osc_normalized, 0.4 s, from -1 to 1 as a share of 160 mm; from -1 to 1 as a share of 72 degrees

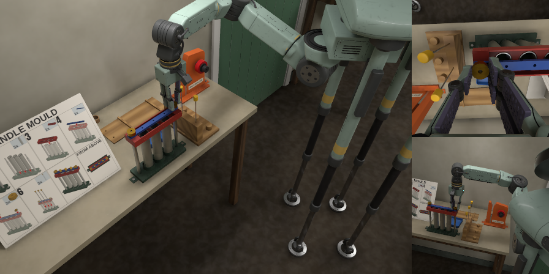R 701 160 233, 0 0 -100, 66 75 0, 24. Base. Camera 525 1042 1003, 5 -69 -73, -100 -8 1

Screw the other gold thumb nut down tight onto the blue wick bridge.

[0.003, 0.002, -0.001, 0.002, 0.003, -0.646, 0.81, 0.000, 0.000, 0.000]
